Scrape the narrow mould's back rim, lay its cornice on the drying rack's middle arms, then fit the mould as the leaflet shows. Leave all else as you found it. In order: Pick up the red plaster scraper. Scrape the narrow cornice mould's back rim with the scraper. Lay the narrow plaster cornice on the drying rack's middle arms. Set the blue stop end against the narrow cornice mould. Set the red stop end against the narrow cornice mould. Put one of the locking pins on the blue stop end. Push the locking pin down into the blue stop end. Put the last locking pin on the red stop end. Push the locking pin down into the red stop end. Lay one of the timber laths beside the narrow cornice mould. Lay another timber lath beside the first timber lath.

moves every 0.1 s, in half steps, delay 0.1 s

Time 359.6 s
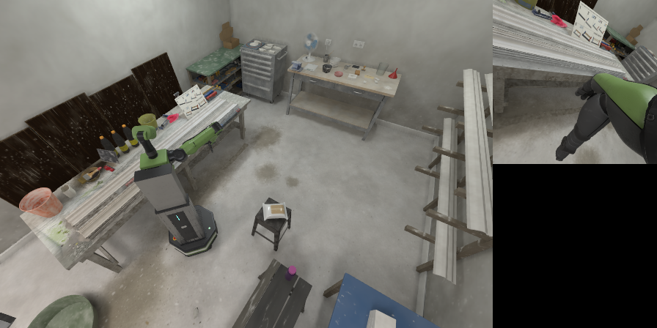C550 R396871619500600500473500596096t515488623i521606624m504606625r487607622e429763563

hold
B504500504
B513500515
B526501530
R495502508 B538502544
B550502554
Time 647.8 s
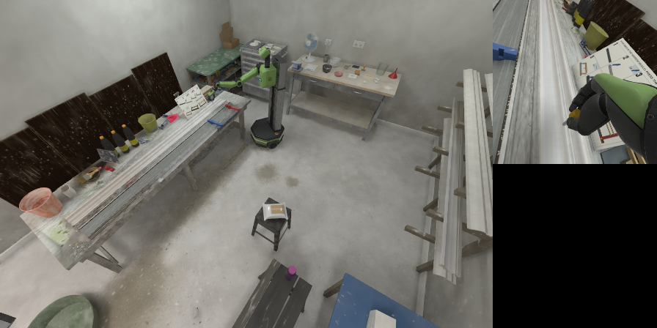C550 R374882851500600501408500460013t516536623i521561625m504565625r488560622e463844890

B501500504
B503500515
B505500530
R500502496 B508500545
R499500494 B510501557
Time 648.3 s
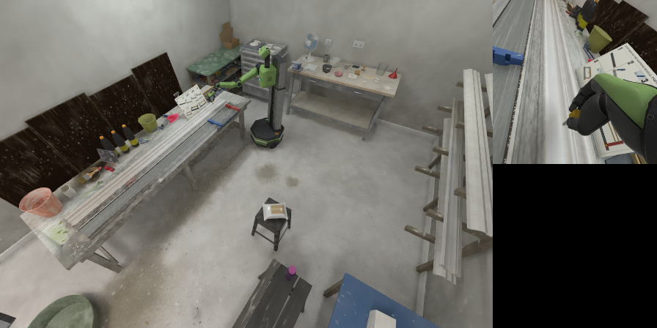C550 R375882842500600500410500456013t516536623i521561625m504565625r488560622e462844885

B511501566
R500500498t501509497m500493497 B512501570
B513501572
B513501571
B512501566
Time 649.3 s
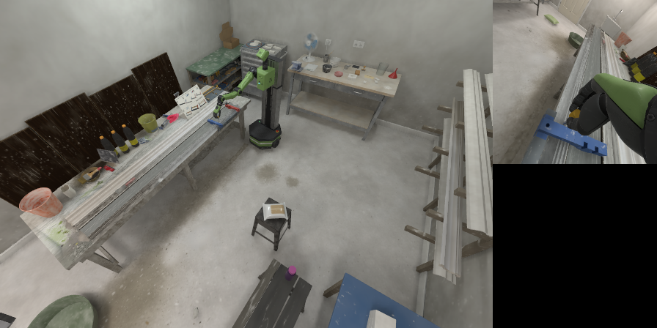C550 R403882757500600500438500421012t516535623i520561624m503565625r488560622e462844833

R498498504
hold
hold
hold
R510538497
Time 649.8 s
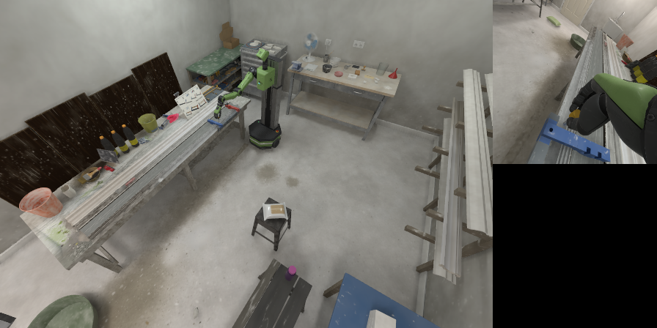C550 R404882755499600500439500421012t516535623i520561624m503565625r488560622e462844832

R516570497
R512560497500498500500
R504530498
R502518500
R502516500
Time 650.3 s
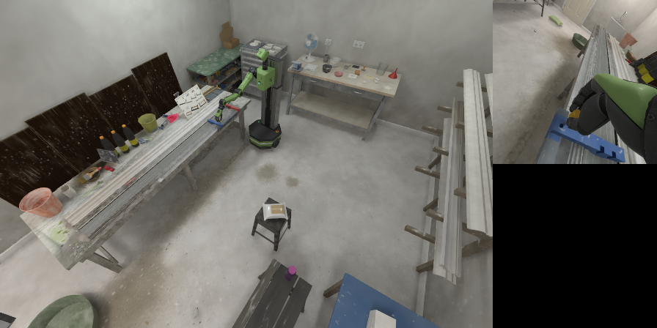C550 R406893755500600500440500420012t516535623i520561624m503565625r488560622e464848833

R500516500
R500516498
hold
hold
Rt499511496
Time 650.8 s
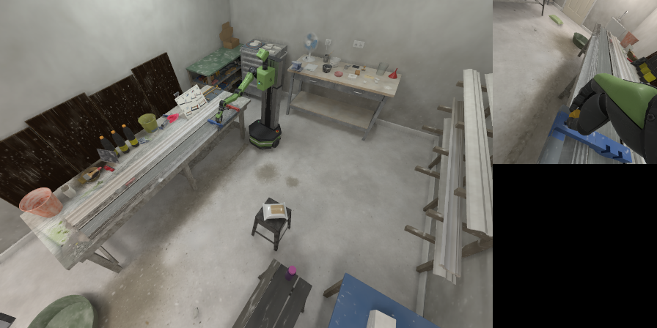C550 R406897755500600500440500420012t516535623i520561624m503565625r488560622e464848833

hold
R500502500
R498506498500502500500
R496508498
R496508500
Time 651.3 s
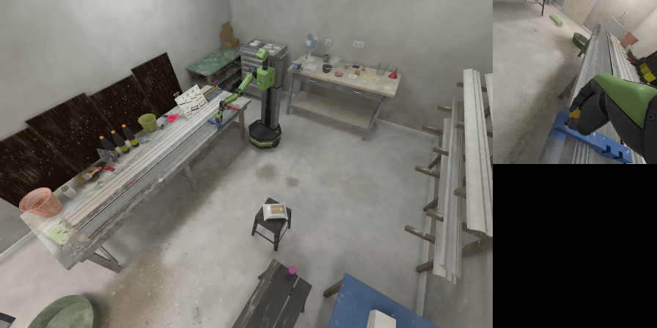C550 R406898755500600500440500420012t515535623i520561624m503565625r488560622e464848833

R500508502m501493497
Rt500512496i500495498
Ri500494498m501492497
R500506500t500513495
Rt500514495
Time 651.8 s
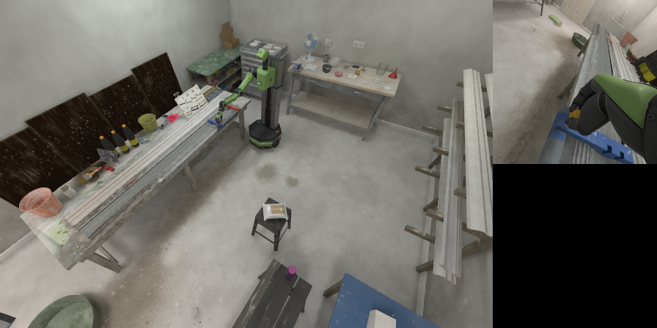C550 R405898755500600500439500420012t515536623i521560624m504565624r488560622e464847833

Ri500494498
Rt500511497i500495499m501494498
Rt500504499i500498499m500498499
Rt500499500i500501500m500501500r500501500
Rt500498500i500502500m500502500r500503500
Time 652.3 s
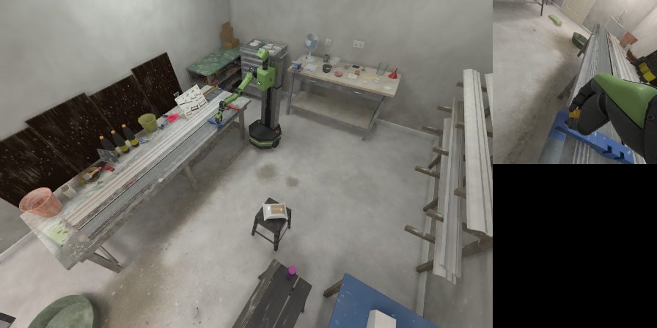C550 R405898755500600500439500420013t515535623i521561624m504566625r488560622e463847833

Rt500497500i499503500m500503500r500504500
Rt500497500
Rt500498500i500502500
Rt500495501i500503501m500499500r500505500
R502498498t500495501i500503501m500499500
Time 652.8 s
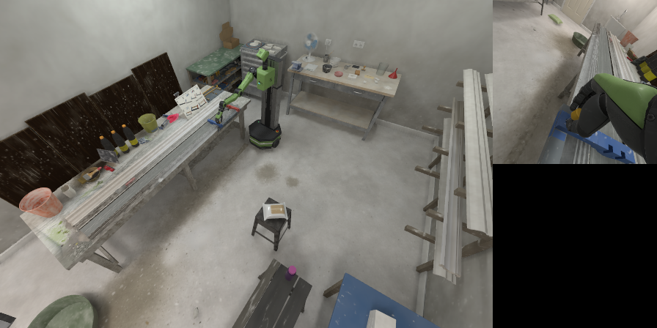C550 R405899755500600500439500421020t515531623i521564624m504569625r488565622e464847833

R500490498t500495501i500503501
R500478500
R498464504i500502500m500501500
R499460506t500499500
R498472502
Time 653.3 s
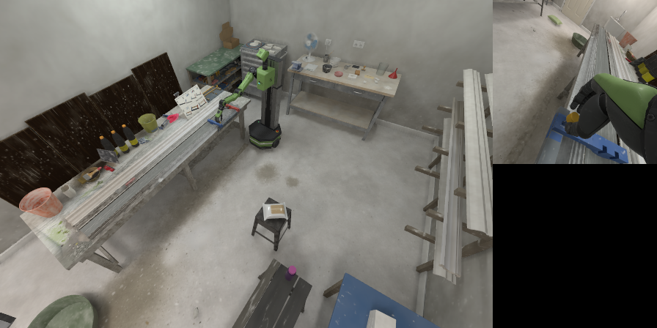C550 R405893755500600500439500421027t515526624i521568625m504568625r488569622e464848833

R498490502
hold
hold
Rt500504500i500497500m500497500r500495500
Rt500505500i500496500m500496500
Rm500496500r500495500
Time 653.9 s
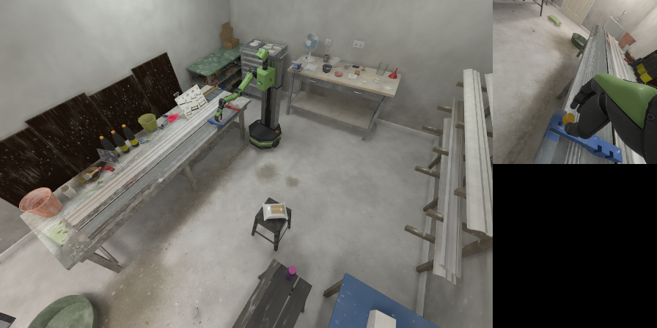C550 R405891755500600500439500421027t515526624i521568625m504568625r488568622e463848833

Rt500504500i500496500m500496500r500494500
Rt500503500i500496500m500496500r500495500
Rt500503500i500496500m500496500r500494500
Rt500504500i500496500m500496500r500494500
Rt500504500i500496500m500496500r500494500
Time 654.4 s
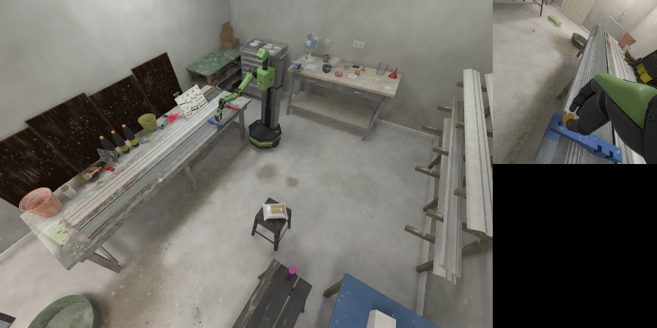C550 R405891755500600500439500421014t515533624i521562625m504562625r487559622e463848833

Rt500504500i500496500m500496500r500494500
Rt500504500i500496500m500496500
Rt500504500i500496500m500496500
Rt500504500i500495500m500496500
R500502500500502498500t500504500i500495500m500495500
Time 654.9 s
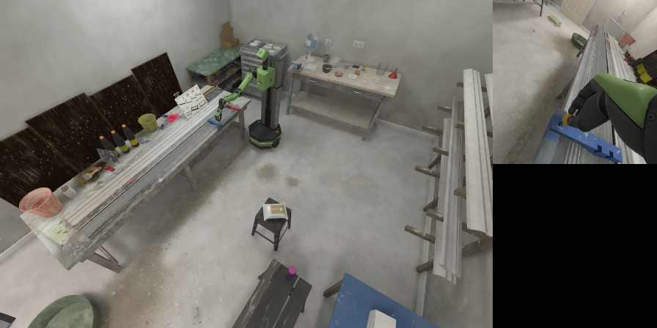C550 R405891755500600500439500421002t515539624i521556625m504555625r487551622e463848833

R498506498t500503499i500498499m501499500
R496512498t501515494i500492496m501496498
R500516500t503527488i499485493m501493496
R506518503t502519493i499489496m500495498
R506518503t501508497i499494498m500498499
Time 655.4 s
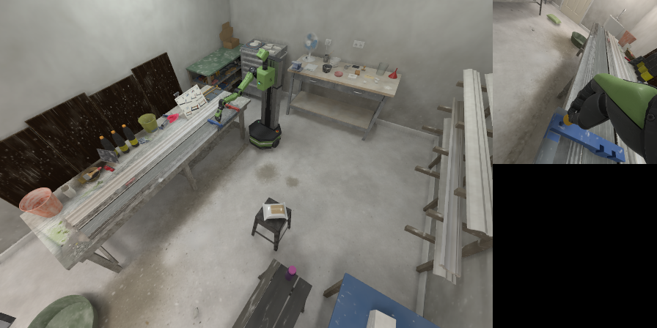C550 R404893755500600500438500421000t515545623i521552625m504551624r487551622e463847833

R504524504t501499500i500498500m500500501
R502524502
R502526504t500501499
R502532504t500502499
R501538506
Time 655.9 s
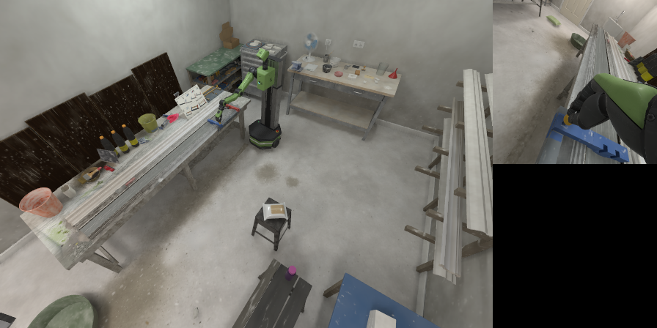C550 R405895755500600499438499421000t515542624i522551625m504550625r487551622e464848833

R501542506m500501500
R501542506
R501528506
R501520506i500501500
hold
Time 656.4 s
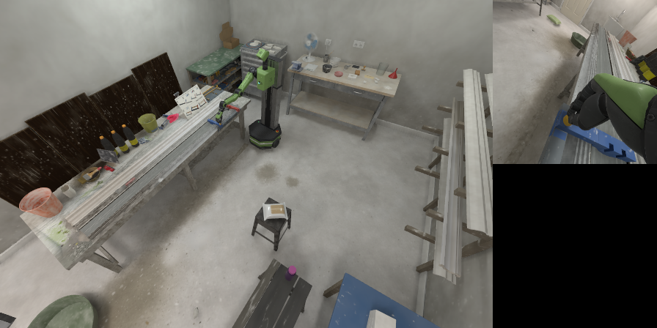C550 R406900755500600499438499421000t514541624i521550625m504551625r487551622e464849833

hold
R496504500
R494488499
R492460497
R496440498
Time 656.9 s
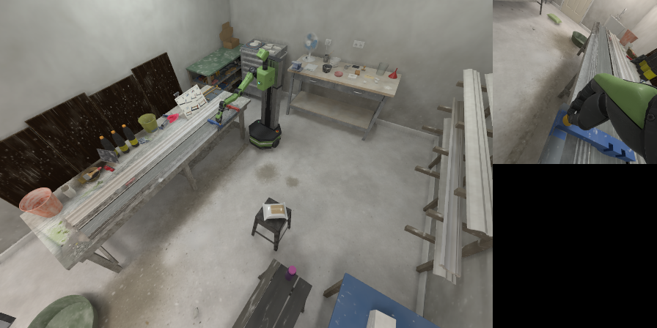C550 R405899755501600500438500421000t514542624i522552625m504551625r487551622e463847833

R502458500
R504486500i500498499
hold
hold
R489498535500504504500
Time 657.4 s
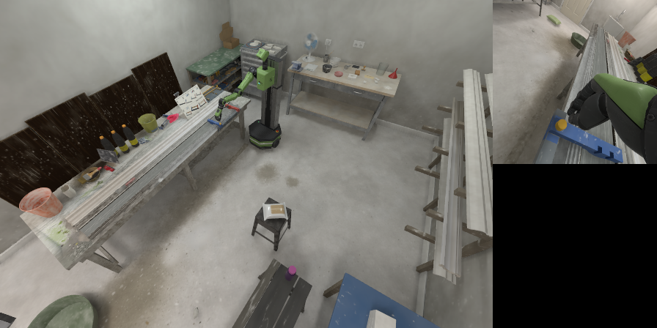C550 R405891755501600500439500421000t514542623i522552625m504551625r487551622e463846832

R478496572501506508500t500496501i500504501m500505501r500506500
R480498594501508510500t500485501i501513501m500511501r500514501
R486494598501508512500t500478501i500522502m500521501r500518500
R494492601501510512500t501482500i499516499m500517500r500517499
R502490600501510512500i498509499m500511500
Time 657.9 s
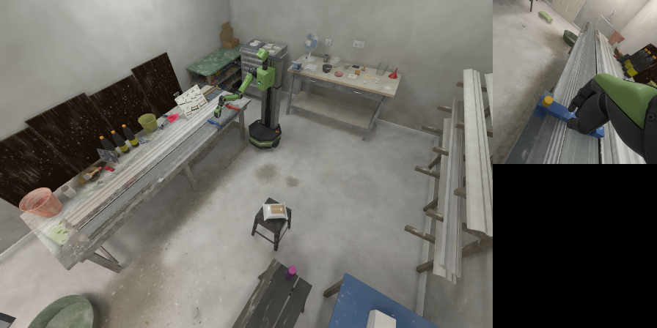C550 R400890773493600500434495425019t514530625i523565627m504563626r487564623e465863844

R508488600501510512500i499502499
R510486599501510512500t500499500
R516484599501510512500
R522484596501510512500
R524484596501512512500
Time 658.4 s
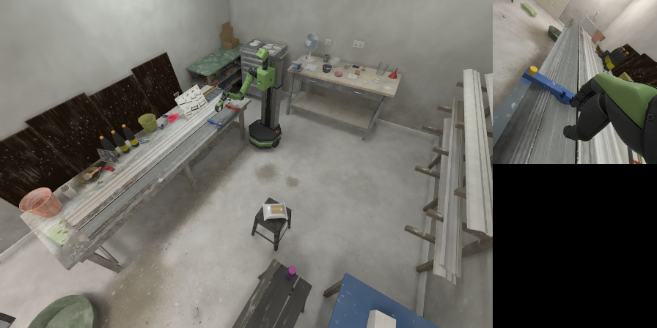C550 R402886800481598501429487431039t515520624i521573626m504573626r487574621e468879864

R526482596503512510500
R532480594503512512500
R534480589501510512500
R525486558501506508500
R510494523
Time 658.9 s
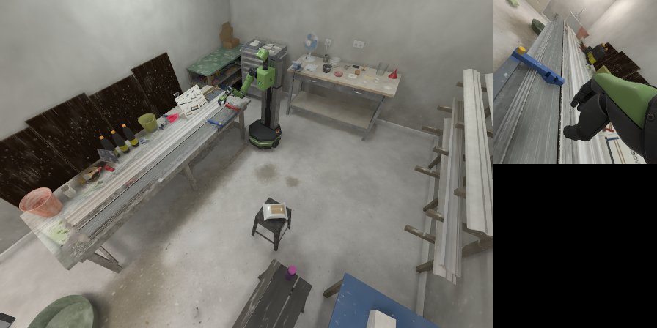C550 R410881825470595503424478439039t515520624i521573626m504574626r487574621e470886888

hold
R498500498
B500500501
B500500505
B501500513
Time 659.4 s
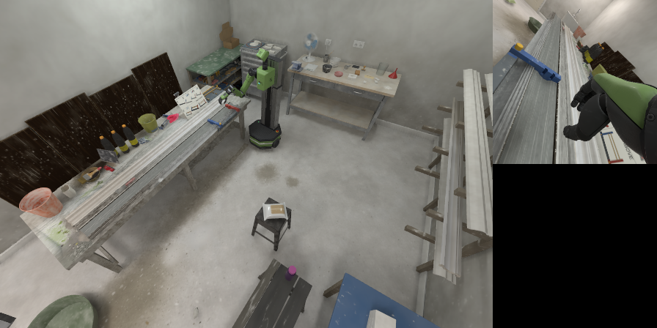C550 R411880828469595504424478439039t515520624i521573626m504573626r487574621e470886890

B501500525
B501500536
R500500498 B502500546
B503500554
B503500562
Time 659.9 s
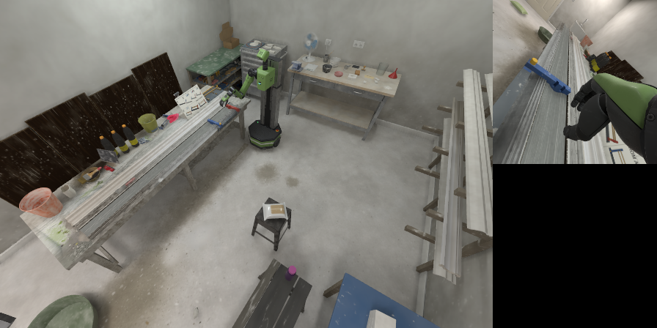C550 R416880812469595501430478432039t515520624i521573626m504573626r487574621e469886881

R502500498 B503500569
B503500573
B503500576
B503500577
B503500578
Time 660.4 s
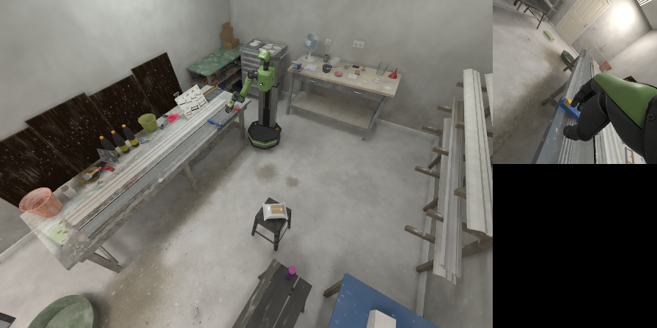C550 R438880777470595492451478416039t515520624i521573626m504574626r487574621e470886857

B503500576
B503500573
B503500567
B503500561
B503500553
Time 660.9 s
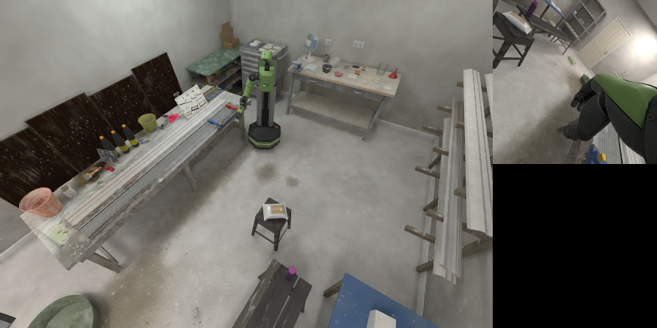C550 R469880747473595484476478405039t515520624i521573626m504574626r487574621e479886832

B502500544
B502500534
R498500502 B501500524
B501500513
R498500502500500500500 B498500500
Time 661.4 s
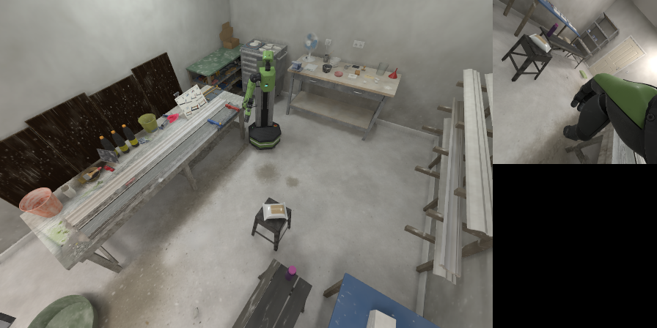C550 R490880734476595480491478403039t515520624i521573626m504574626r487574621e486886820

B491500488
B481500476
B472501464
R499496506 B463502452
B456502444
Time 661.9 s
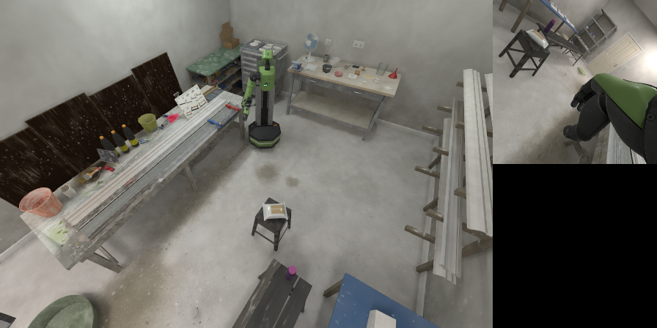C550 R482880745475595482486478403039t515520624i521573626m504574626r487574621e483886831

R498498502500500500500 B449503438
B443504430
R500498504 B439504426
B438505425
B437505423
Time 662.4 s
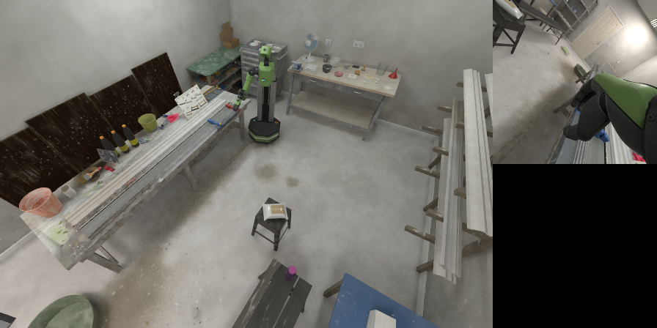C550 R454880795471595489463478410039t515520624i521573626m504573626r487574621e476886879

B437505425
B439505429
B443504433
B450503441
B456503447
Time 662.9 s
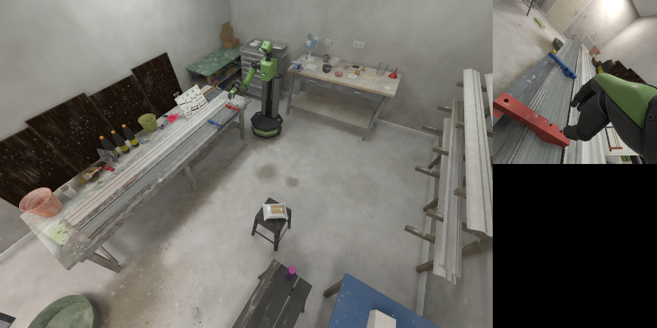C550 R439880861469595497439478424039t515520624i521573626m504573626r487574621e483886934

B463502456
R500500498 B472502468
B481501479
B491501490
R498502494
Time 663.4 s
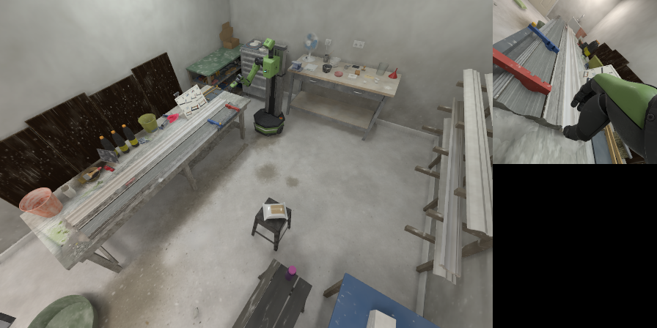C550 R438880897469595502428478434039t515520624i521573626m504573626r487574621e493886963

hold
hold
R502498502
hold
hold
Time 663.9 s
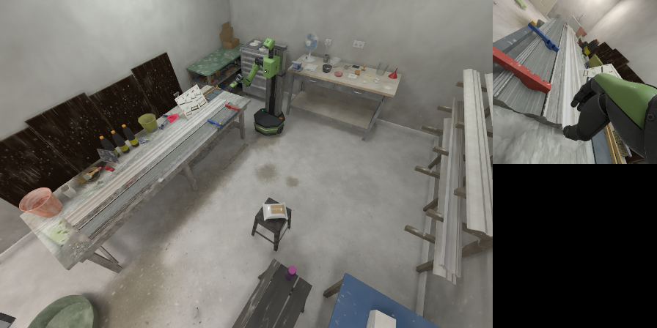C550 R438880897469595502428478434039t515520624i521573626m504573626r487574621e493886963

R473502516498514496500 B500500500
R447504535496530494500
R437504543493536493500
R438504545494536495500
R440502547496534496500
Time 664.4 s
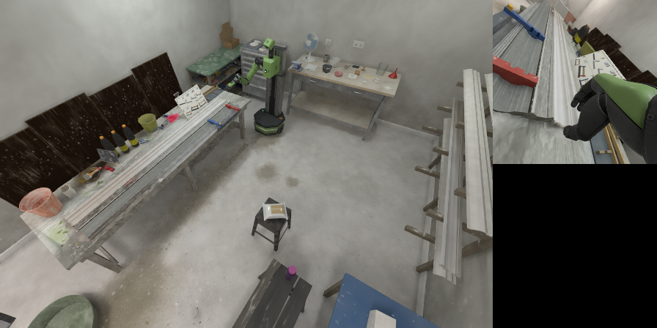C550 R429881903474596505416480449039t515520624i521573626m504574626r487574621e487883967

R442500549496536496500
R442500549496536496500
R444502551496536496500
R446504553496536496500
R447504557496536496500
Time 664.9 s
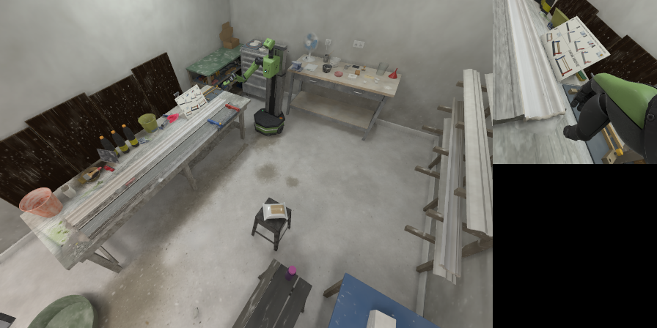C550 R413882915480598508403482481039t515520624i521573626m504573626r487574621e478876973

R449506559496536496500
R453506558498536496500
R455504560498536496500
R455504562498536496500
R457506564498536498500
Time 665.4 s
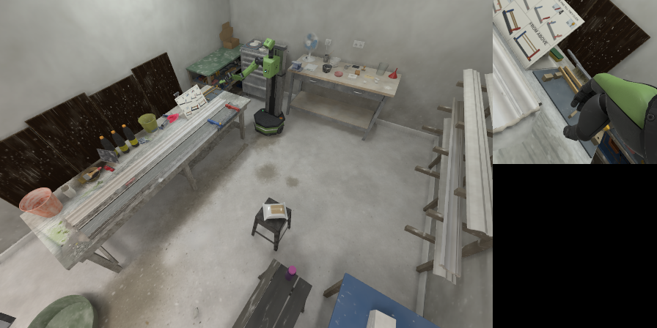C550 R400883931488599510402486516039t515520624i521573626m504574626r487574621e472869977

R460504568498536498500
R464504569500534496500
R466504569500534496500
R468504573500536498500
R470502575498536498500
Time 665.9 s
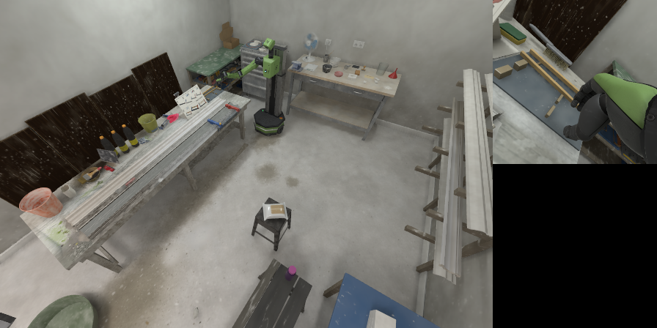C550 R388885949495599511413490548039t515520624i521573626m504574626r487574621e466862979

R474502578500536498500
R477502580500536498500
R481502582500536498500
R485502584500536498500
R489502585500536498500
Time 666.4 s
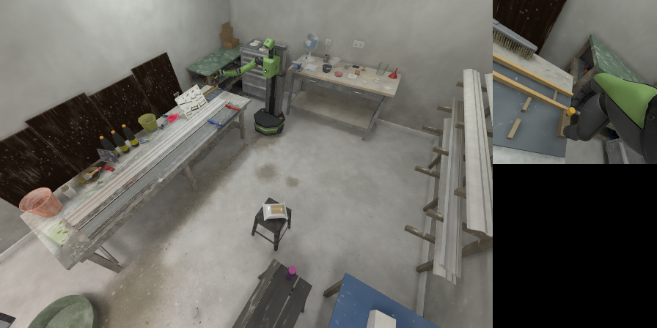C550 R381886970501599510434493575039t515520624i521573626m504574626r487574621e462854981

R495502581500534498500
R498500548500520500500
R501500516
hold
R502498500
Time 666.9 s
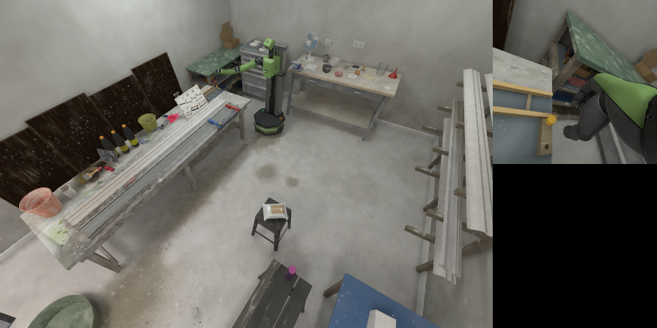C550 R379887986505599509453495588039t515520624i521573626m504574626r487574621e459848983

R500498500500500500500
hold
R496512500498502502500
R486532503492506505500
R478548506488508505500
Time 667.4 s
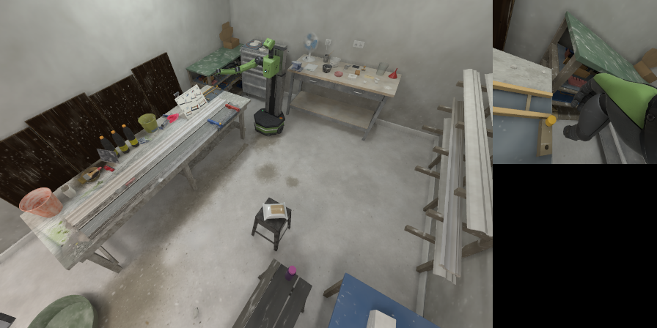C550 R379887986504600508454495588039t515520624i521573626m504574626r487574621e459849983

R478554506489508507500
R486552503493504507500
R494546501496498502500
R500540500498496500500
R500532498500494500500
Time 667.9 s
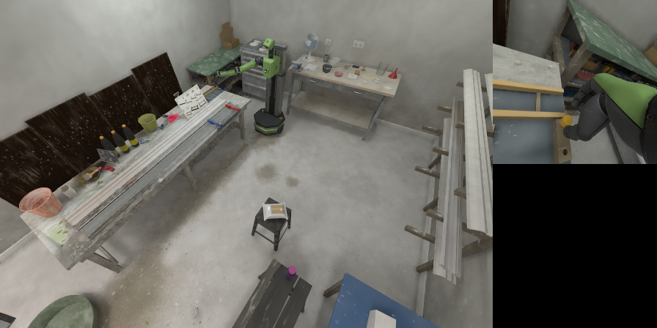C550 R374901987501600500457500591039t515520624i521573626m504574626r487574621e459849978

R500524498
R500518500500496502500
R500512500
hold
hold
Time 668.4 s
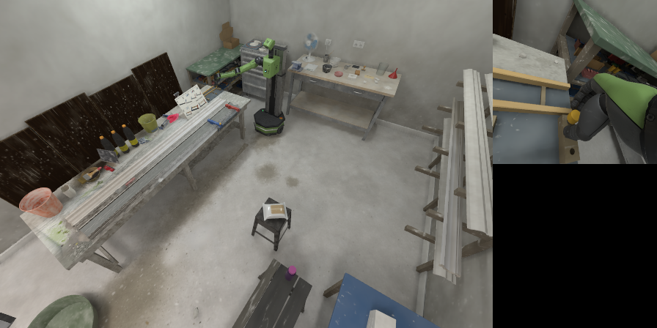C550 R374908986500600500454500589039t515520624i521573626m504574626r487574621e459850977

hold
hold
hold
R500498502
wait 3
Rt500509500i500491500m500491500r500492500
Rt500504499i500497499m500498499r500493500
Rt501515497i500491498m500495498r500493500
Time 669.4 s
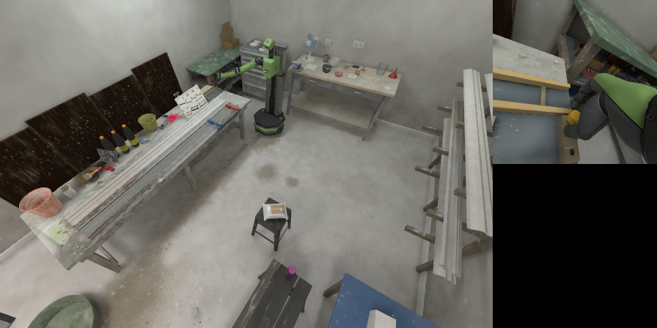C550 R374907987500600500454500589030t515524624i521569626m504569626r487570621e459850977

Rt500504500i500495500m500494500r500496500
Rt500501501i500498501m500496501r500496500
Rt499493502i500498501m500496501
Rt500508498i500495499m500497499
Rt502523492i499487495m500493497
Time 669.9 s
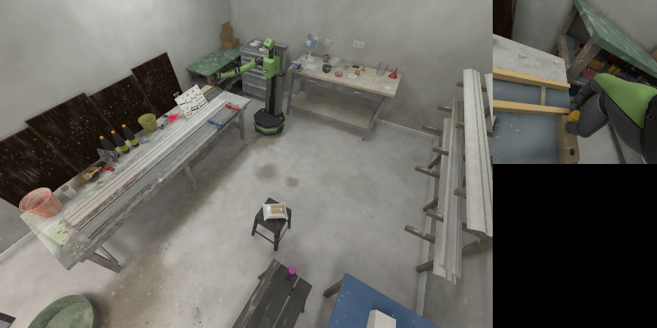C550 R374907987500600500454500589022t515527625i521563626m504564626r487563621e459850977

Rt500504499i500498499m500499499
Rt500507498i500496499m500496498r500494500
Rt501515496i500491498m500493498
Rt502520493i499489496m500492497
R502494500t501518494i499490497
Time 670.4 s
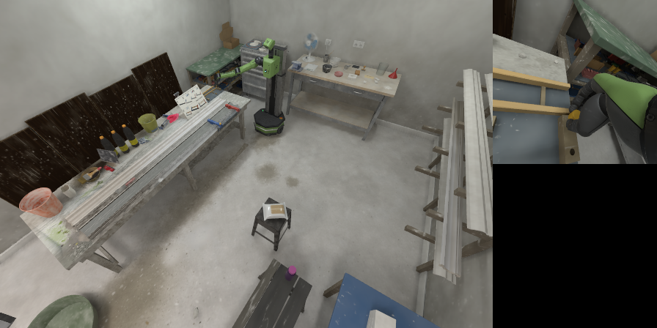C550 R374907987500600500454500589013t515533623i521559625m504562625r487558621e459850977

R502488498502502500500t501515495i500491497r500499500
R502478500t500512497i500493498m501493498
R500470500500504500500t500509498i500495499m501495499
R500460500500506500500t500506498i499497499m501496499
R502452498500508500500t499504499i500498500
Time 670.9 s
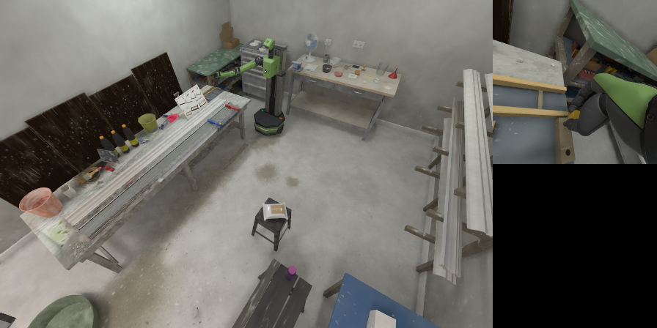C550 R374902987500600501456500590013t515533624i521559625m504563626r487557621e459850978

R502442500500506500500t499502500i500499500m500497499
R500432500500506498500t499501500i500500499
R500444500t500501500i500501500
R502474500t500501499m500498499
hold
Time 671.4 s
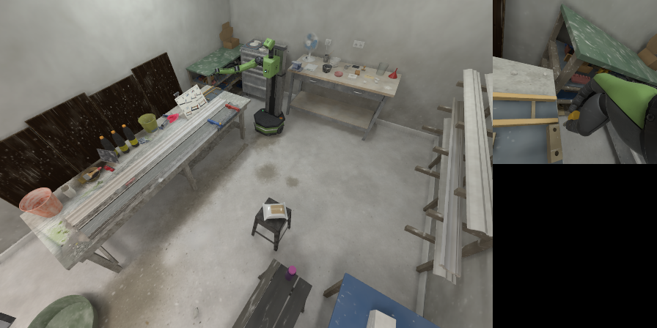C550 R375887986500600500461500592016t515530625i521560625m504562626r487556621e457845980

R500500500t499500500
hold
R500494478500492500500t500503500i500499500
R499484438500476500500t500503499
R504480409500466500500r500498500
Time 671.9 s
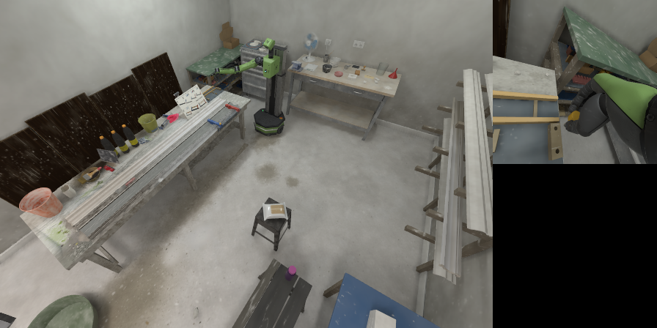C550 R375886983501600500456500590016t515530625i521560625m504562625r487556621e457845980

R510480401500462498500
R512482405500462498500t500502500
R516484406500462498500
R520488408500462498500
R524492406500462500500t500501500
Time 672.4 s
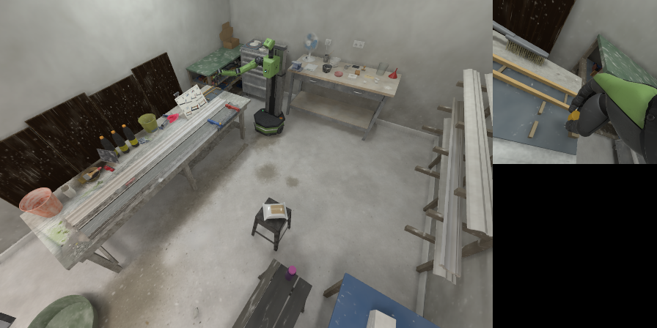C550 R378881957502600501427500569016t515530625i521560625m504562625r487555621e460851974

R526498407500464500500
R529502409500464498500
R532502407500462498500
R536504407498462498500
R538506408498464498500
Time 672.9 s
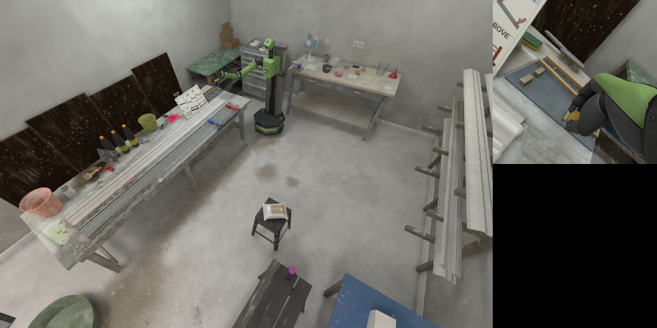C550 R387881932502600502408501539016t515529625i521560625m504562625r487555621e464858966

R543506410498464498500
R545506412498462500500
R547506412498462500500
R551504413498462498500
R553502415500462498500
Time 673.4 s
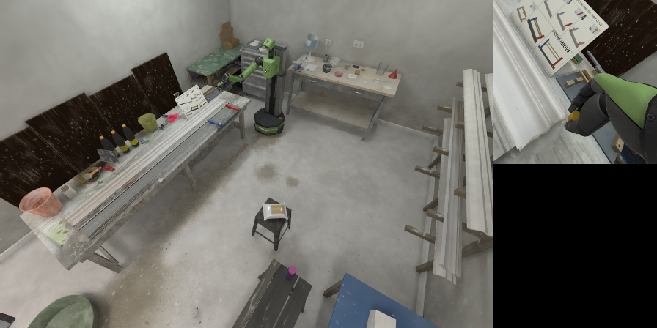C550 R400883909502600502400502504016t515529625i521560625m504562625r487555621e470866956

R555500415498462500500
R557498417498464500500
R559498419498464500500
R561496419500462500500
R566498420500462500500
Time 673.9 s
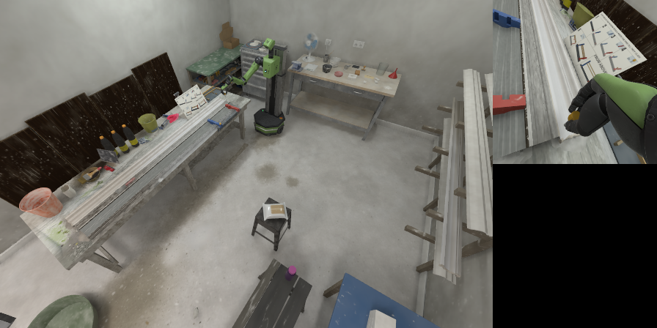C550 R415883887501600502405501469016t515529625i521560625m504562625r487555621e478871945

R568498422500462500500
R568498424500464500500
R570498424498464500500
R574500426498462500500
R574502428500462500500
